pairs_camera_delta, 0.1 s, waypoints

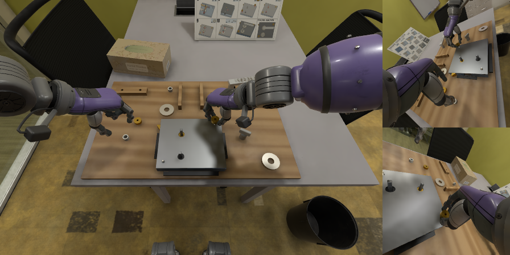R 77 -26 533, 0 53 85, -71 -60 37, 17, tips 15 31 124, 24 63 125, 5 63 125, -10 43 55. L -191 -6 447, 0 53 85, -76 55 -34, 29, tips 15 -16 124, 15 -77 125, 7 -44 74, -10 -40 66. Base. Head 0 58. Camera 1245, 0 -53 -85

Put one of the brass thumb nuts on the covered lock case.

R: position x=+2 y=+2 z=+1 rotation rx=+0.0 ry=-1.3 rz=+0.8 grip=-15 thumb thumb_x=+2 thumb_y=+19 thumb_z=-6 index index_x=-1 index_y=-10 index_z=-3 middle middle_x=+0 middle_y=-10 middle_z=-4 ring ring_x=+0 ring_y=+0 ring_z=+0 | L: position x=+1 y=+0 z=+0 rotation rx=-0.1 ry=-0.3 rz=-0.4 grip=-1 thumb thumb_x=+0 thumb_y=+0 thumb_z=+0 index index_x=+0 index_y=+0 index_z=+0 middle middle_x=+0 middle_y=+0 middle_z=+0 ring ring_x=+0 ring_y=+0 ring_z=-1 | base forward=+0 left=+0 turn_left=+0.0 | head pan=+0.4 tilt=-0.7
